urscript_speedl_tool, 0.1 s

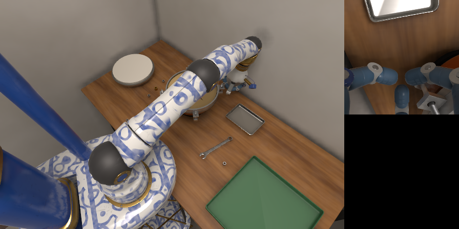R 213 791 650, -18 98 -1, -98 -18 -6, 12, tips 0 -14 133, 12 7 132, -12 7 132. Base. Camera 1642, -6 83 55, 100 7 0

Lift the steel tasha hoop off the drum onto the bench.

speedl(in_tool([-0.001, 0.006, 0.003, 0.00, 0.00, 0.00]), a=5)
rq_move(233)
set_thumb([0.000, 0.000, 0.000])
set_index([0.000, 0.000, 0.000])
set_middle([0.000, 0.000, 0.000])
set_base([0.000, 0.000, 0.00])
